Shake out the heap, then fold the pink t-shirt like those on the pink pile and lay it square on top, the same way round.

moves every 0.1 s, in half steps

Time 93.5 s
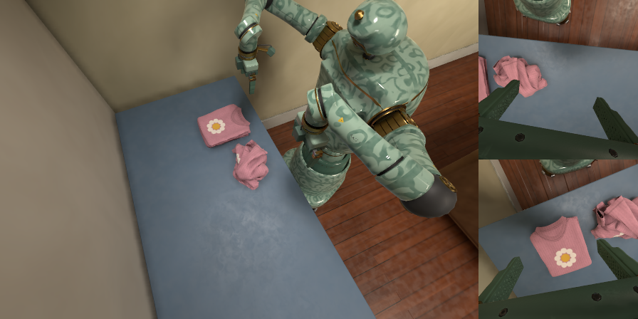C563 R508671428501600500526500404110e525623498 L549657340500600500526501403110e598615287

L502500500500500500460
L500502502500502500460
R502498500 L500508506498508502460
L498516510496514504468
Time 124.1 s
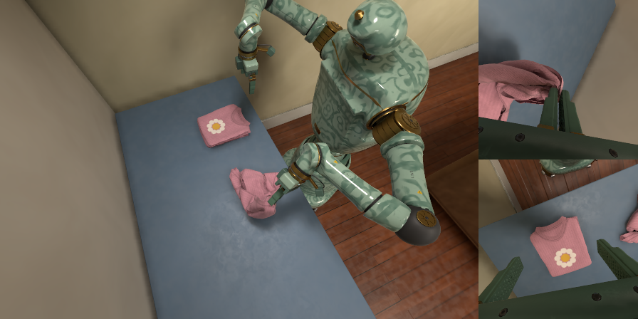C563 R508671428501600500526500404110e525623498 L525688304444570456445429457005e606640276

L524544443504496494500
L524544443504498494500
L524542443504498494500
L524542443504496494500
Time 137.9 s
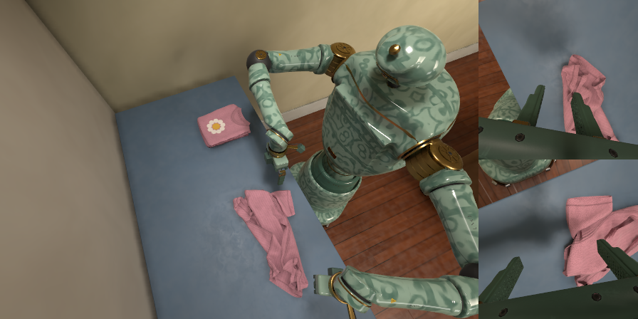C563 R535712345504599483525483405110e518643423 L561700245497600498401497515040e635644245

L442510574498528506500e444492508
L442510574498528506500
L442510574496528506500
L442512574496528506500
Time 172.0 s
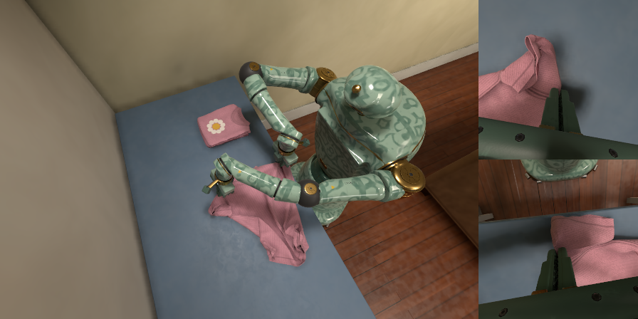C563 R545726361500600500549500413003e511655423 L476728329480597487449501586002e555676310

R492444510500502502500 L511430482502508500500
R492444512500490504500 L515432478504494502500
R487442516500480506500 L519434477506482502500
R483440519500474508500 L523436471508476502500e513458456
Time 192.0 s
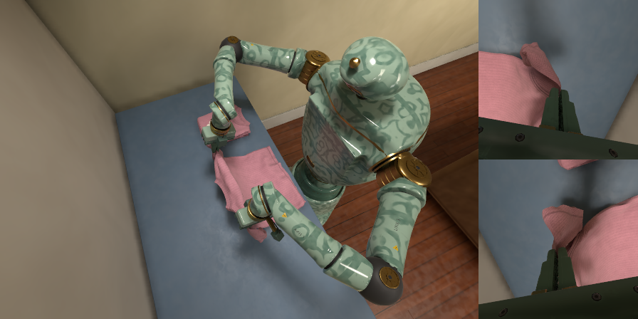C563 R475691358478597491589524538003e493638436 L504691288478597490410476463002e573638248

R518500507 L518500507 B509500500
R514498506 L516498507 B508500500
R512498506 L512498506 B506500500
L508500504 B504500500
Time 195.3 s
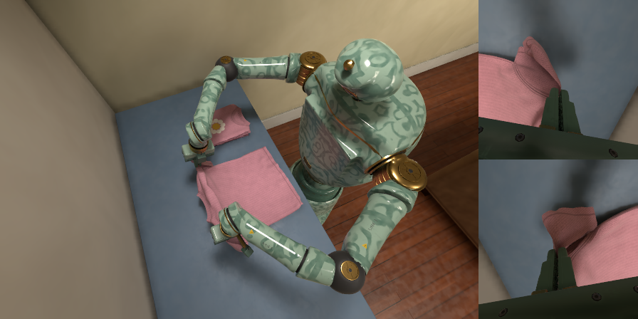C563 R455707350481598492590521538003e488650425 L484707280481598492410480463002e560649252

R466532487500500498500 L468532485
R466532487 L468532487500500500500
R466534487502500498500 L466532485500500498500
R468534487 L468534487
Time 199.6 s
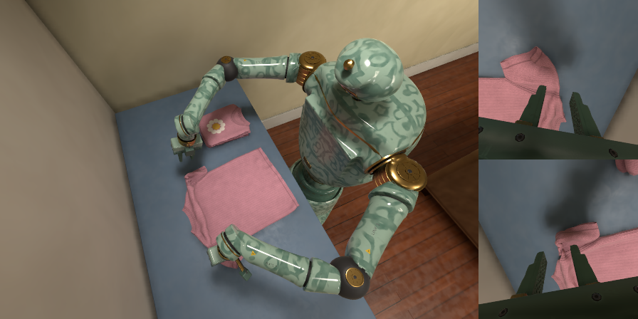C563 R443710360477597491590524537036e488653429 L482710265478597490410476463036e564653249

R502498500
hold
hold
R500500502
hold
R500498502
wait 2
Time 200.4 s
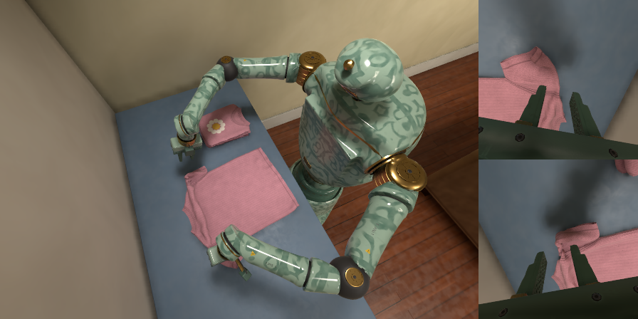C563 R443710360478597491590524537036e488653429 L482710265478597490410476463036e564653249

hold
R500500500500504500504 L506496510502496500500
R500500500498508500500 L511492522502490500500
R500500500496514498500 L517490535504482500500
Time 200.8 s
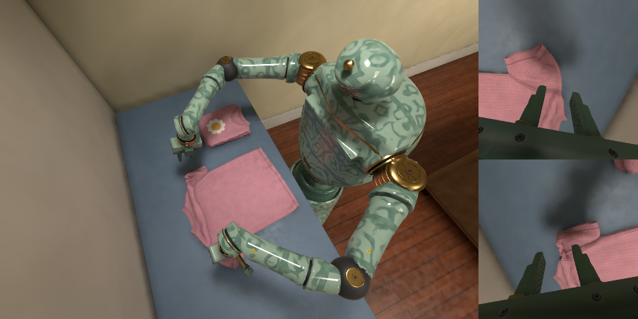C563 R442710360478597491591524534040e488653429 L483709268478597490412476458036e564652249

R500500500496518498500 L521488545504478498500
R498502500496522498500 L524488553506474498500
R498502500494524498500 L526488559506470498500
R500502500494524496500 L528490561506468498500
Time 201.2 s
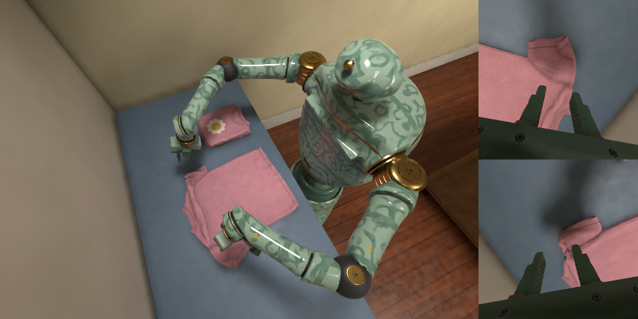C563 R442710360478597491596523518040e488653429 L488707279481598490422479441036e563649250

R500502500494524496500 L526490563506470496500
R498504498496524498500 L526492565508470496500
R498504498496526498500 L526492567508470498500
R498504498494526498500 L526494565508468498500
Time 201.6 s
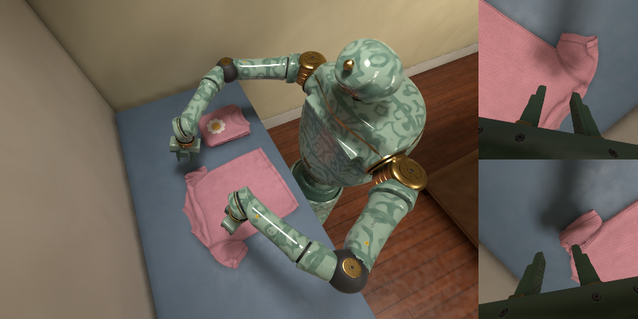C563 R441711359479597492598521499040e488653427 L494705292485598492437484424036e560645252

R500504500494524496500 L526496565508470498500
R500506500494524496500 L524496567506470496500
R498506500494524498500 L526498569506470496500
R498506500494524498500 L524496569508468498500
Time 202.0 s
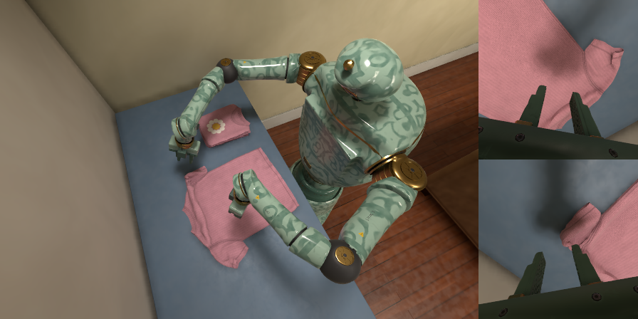C563 R441713359480598492596519481040e488654427 L499705306488599493455489411036e556641257

R500506498496524498500 L524498569508468498500
R500506498496526496500 L524498571508470498500
R500506498494526496500 L524500571508470498500
R500508500494526498500 L524500573506472498500
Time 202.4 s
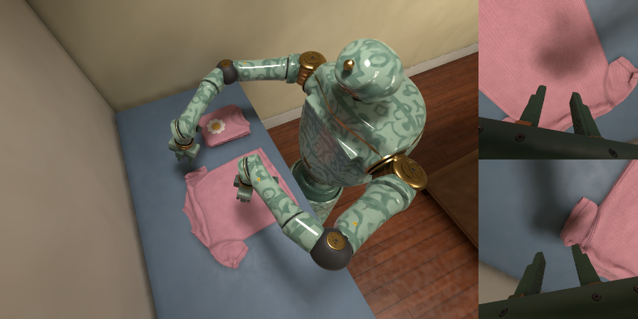C563 R441714359481598492592515463040e488654425 L503705321491600496476494403036e551637264

R500508500496528498500 L523500577504474498500
R500506500496530496500e498494490 L523502583502476498500
R498506500496530496500 L523504589502476498500
R498506498496530498500 L525508595504476498500
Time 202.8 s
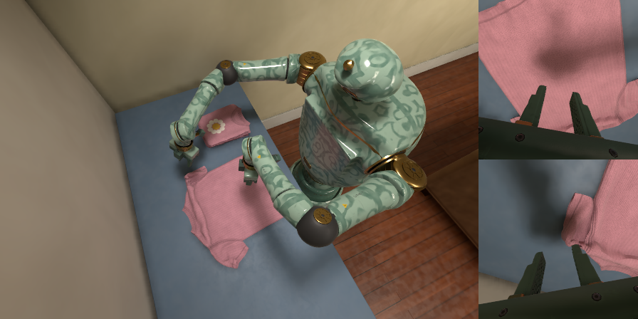C563 R440716359482598494582512444040e488654424 L508706338493600496494496400036e544633275

R500508498496530498500 L527512599504478498500
R502508498496532498500 L527514601504478498500
R500508498496532496500 L525518603504476498500
R500510498496530496500 L523520601502476498500
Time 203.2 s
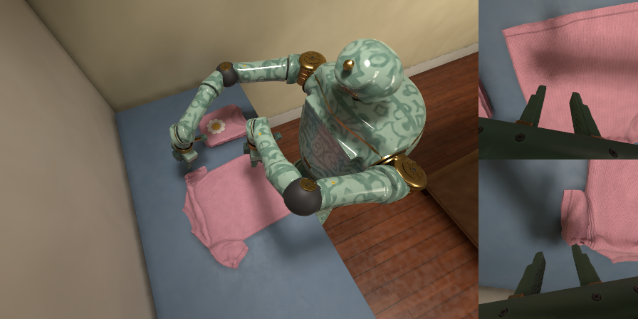C563 R440718358483598495567508426040e488654422 L513710359496600497511498401036e538632293

R500512498496530496500 L523524597502478498500
R500512498496530498500 L521526591504478498500
R502514498496530498500 L521528587504476498500
R502516498496532496500 L517530577504476500500
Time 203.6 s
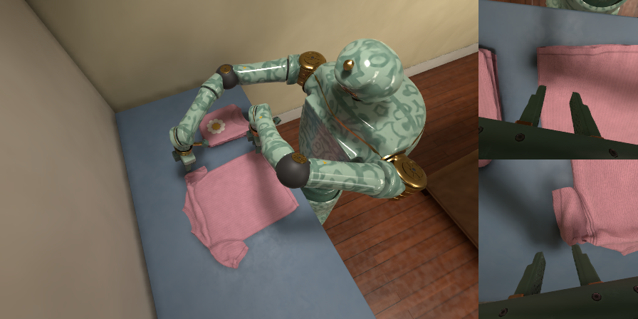C563 R440721357484599496550505413040e488655420 L518715378498600498528499404036e535634311

R500518500496532496500 L516532569504478500500e498530558
R500518500496530498500 L512536554504478498500e493576532
R502522498496530498500 L509538540504478498500e492618510
R502526498496526498500 L505544522502480500500e498616498
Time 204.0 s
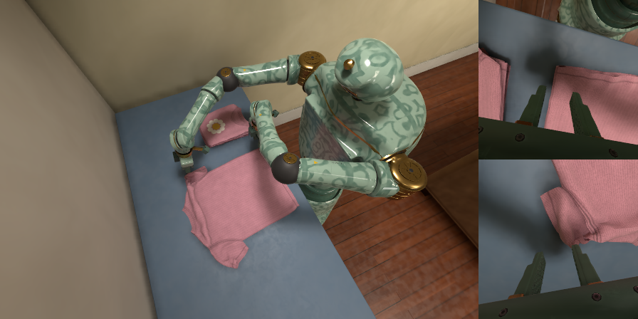C563 R440726357486599497529501404040e488656418 L520723389500600500543500410036e534649319

R500534498496518498500 L502550510502484500500e504590500
R500544500498510498500 L502560504e508572500
R502554502 L502568500e510564502
R502550500 L502560498e512554502
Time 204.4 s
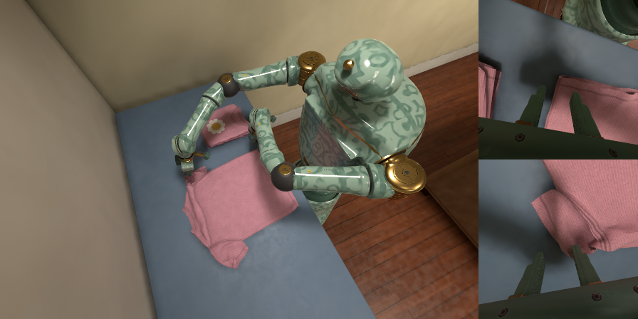C563 R440736357487599497523500403040e489661416 L520736389500600500547500412036e536665319

R500538500 L500546500e510540502
R500520500 L500524500e506522502
hold
hold
hold
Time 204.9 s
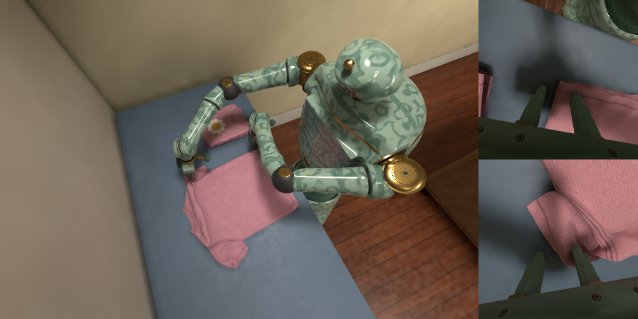C563 R440740357487599497523500403040e490664414 L520740389500600500547500412036e537671320

L502500500
R500506500 L502504500
R500512500 L502510500
R500512500 L500510500
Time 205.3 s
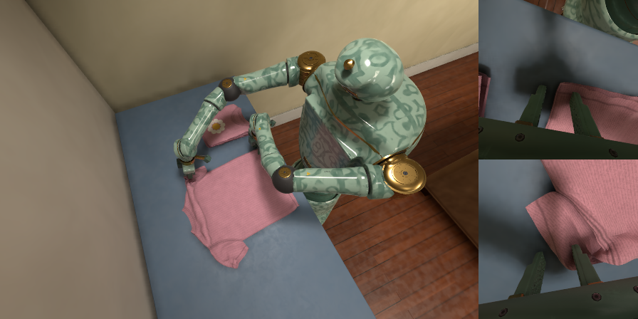C563 R440742357487599497523500403040e490665414 L520741389500600501547501412036e537671320

R498506500 L500506500
R498504500 L500506500
R500504500 L500504500
R500504500
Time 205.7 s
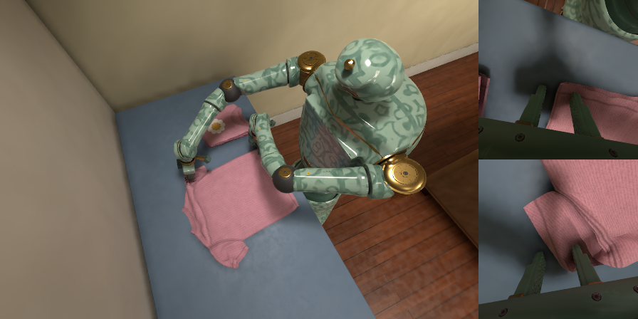C563 R440742357487599497523500403040e490666413 L520741389500600500547500412036e538671320

R500504502
R500504500
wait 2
R500504502500500500491 L500504500500500500492
hold
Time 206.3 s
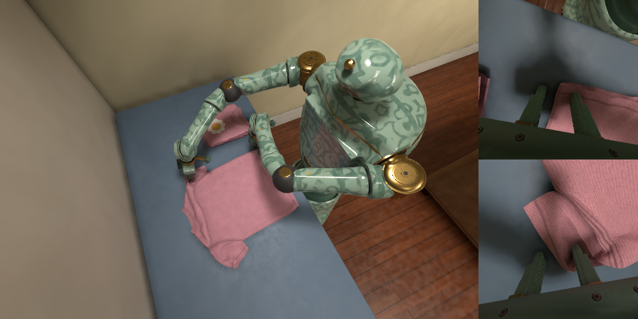C563 R440742357487599496523500403038e490666413 L520741389500600500547500412032e538671320

L500502500
hold
R500504500502500502491 L500504500502498502492
hold
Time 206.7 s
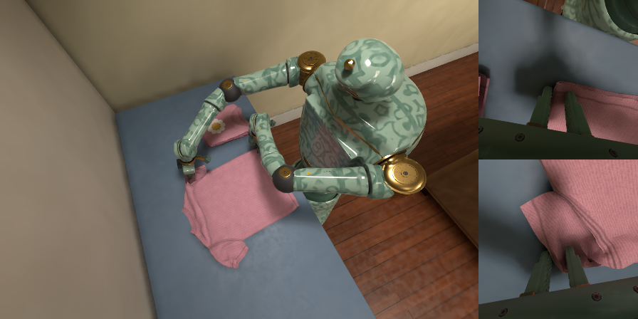C563 R440742357486599496523500403022e490666413 L520741389500600500547500412021e538671320

L500504500500500500500
hold
R500506502
L500502500
R500504502
L500504500
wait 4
R500506502
hold
hold
R500504502
hold
hold
R500506502
hold
hold
R500504502
hold
R500506502
hold
hold
hold
R500504502
hold
hold
R500506502
hold
hold
hold
R500504502
hold
hold
R500506502
hold
hold
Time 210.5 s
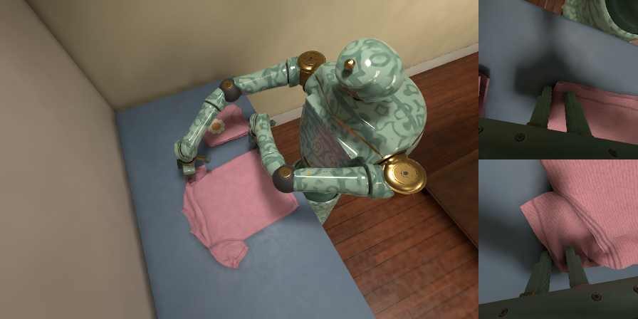C563 R440742357486599497523500403022e490666414 L520741389500600500547500412021e538671320

hold
R500504502
hold
R500506502
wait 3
R500504502
hold
R500506502
R500506502500500500490 L500504500500500500491
hold
hold
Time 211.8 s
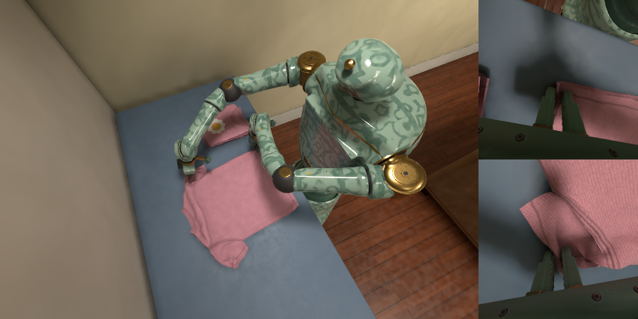C563 R440742357486599496523500403012e490666414 L520741389500600500547500412012e538671320

R500504502
R500504502500500498494 L500504502500500500494
R500506502500500500494 L500504502500500500494
hold
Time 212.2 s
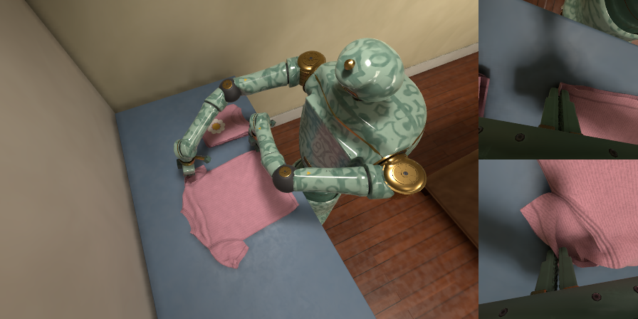C563 R440742357486599496523499403005e490666414 L520741389500600500547500412003e538671321

L500504500
hold
hold
R500504502
L500502500
R500506502
L500504500
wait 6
R500504502
hold
R500506502
hold
hold
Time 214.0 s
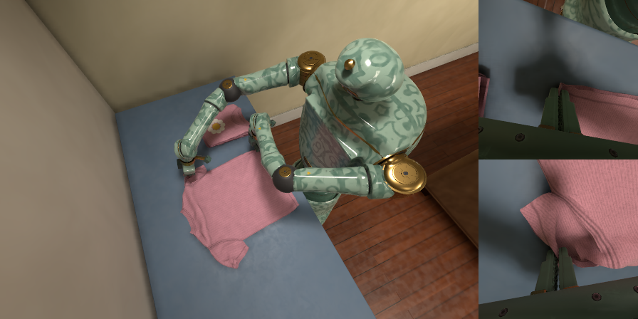C563 R440742357486599496523500403005e490666414 L520741389500600500547500412003e538671320

hold
hold
hold
hold
hold
R500504502
hold
R500506502
hold
hold
hold
hold
hold
hold
hold
hold
R500504502
hold
R500506502
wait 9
R500504502
hold
R500506502
hold
hold
R500498502500502500500
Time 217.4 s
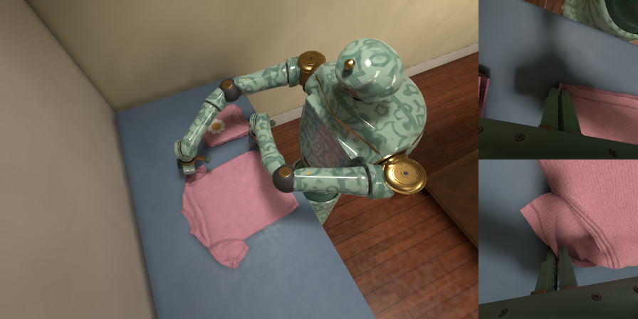C563 R440742357486599496523500403005e490666414 L520741389500600500547500412003e538671320

R500496504500506498500
R500490506500508498500
R500482506500510498500 L500504500
R500478510500510500500
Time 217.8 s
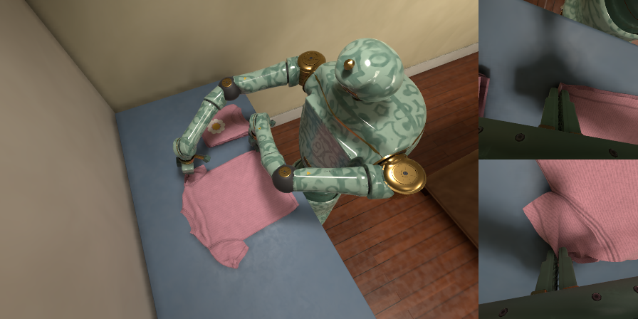C563 R439740358487599497517499401004e490665415 L520741389500600500547500412003e538671320

R500478512500510500500
R499482516500510500500
R499484516500508498500
R499486518
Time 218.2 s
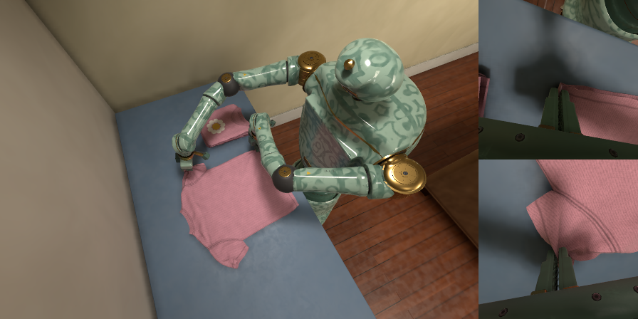C563 R439736361487599498511499401004e489663418 L520741389500600500547500412003e538671320

R499488520
R499492522
R501494522
R501496518
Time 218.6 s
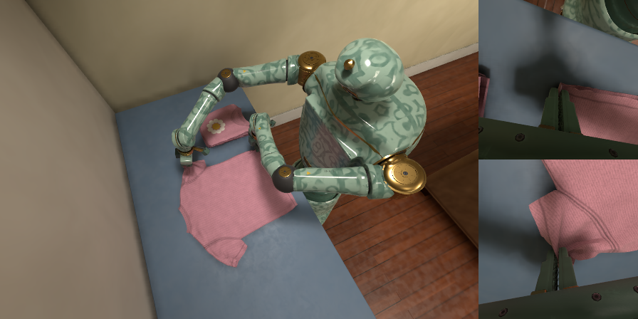C563 R439735366487599498511499401004e489661422 L520741389500600500547500412003e538671320

R500496514
R500498508
hold
hold
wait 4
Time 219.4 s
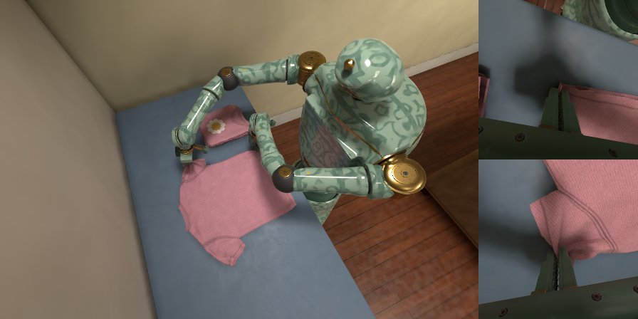C563 R439734367487599498511499401004e489661424 L520741389500600500547500412003e538671320

R502490498 L500500500
R502480496498500502500 L500494498502500502500
R504470494498498502500 L502486496
R506462490498496502500 L504480496502500500500
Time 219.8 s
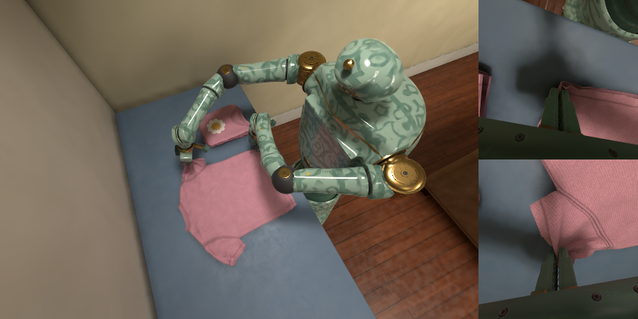C563 R440730366486599497512498401004e488659425 L520740389499600501547501412003e537670319

R509460484500494502500 L504478492502500500500
R511462480500492502500 L506476490504500502500
R515462472500490502500 L506476488504500502500
R517466469500488502500 L508478486504502502500
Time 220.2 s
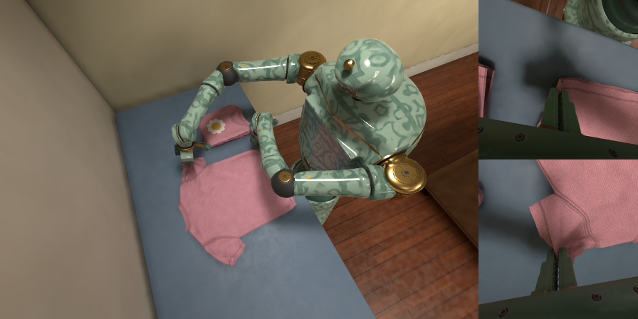C563 R442722361485599496518498402004e488656425 L521735387498600503547504412003e536668315

R519470463502486504500 L509482482504502502500
R521476459502486504500 L511482480504502502500
R521480457502486502500 L511484480504502502500
R519484459502486502500 L511488480506500502500
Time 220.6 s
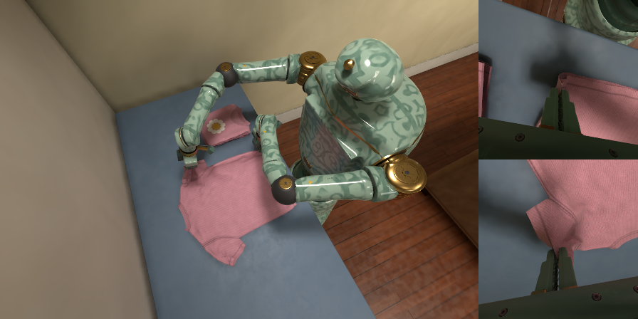C563 R446717353483598495528500404004e488653421 L524732383496600506545508411003e536665309

R521488457502484504500e501488470 L511490482506500502500
R521492457502484504500 L511490480506502502500
R524494455502484504500 L511492480504502502500
R524496455502484504500 L513494478504502502500
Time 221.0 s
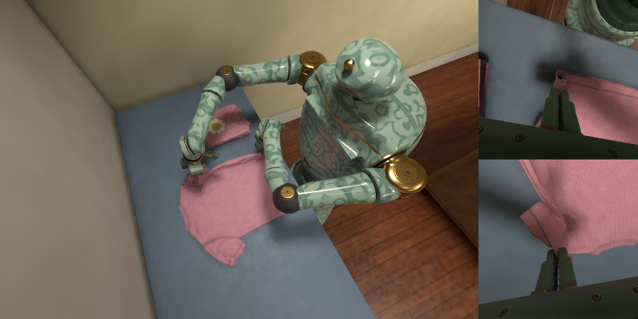C563 R450716344481598495539503408004e488651414 L526730379494599510545512411003e536665302

R522498455502484504500 L513496480506502502500
R521500457502484504500 L511498480506502502500
R523504457502484504500 L511500480504502502500
R523508457502484504500 L511502478504502502500
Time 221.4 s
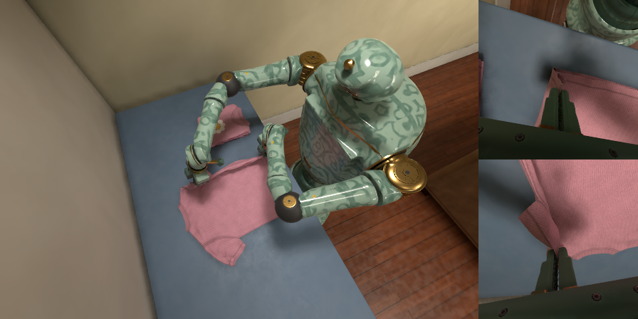C563 R455717335479598494549505413004e489652407 L528730374493599514543516411003e537666295

R521512457502484504500 L511502478506502502500
R521516457502484504500 L511504480506502502500
R521516459502486506500 L511504482504502502500
R519518461502486506500 L511506482504500502500
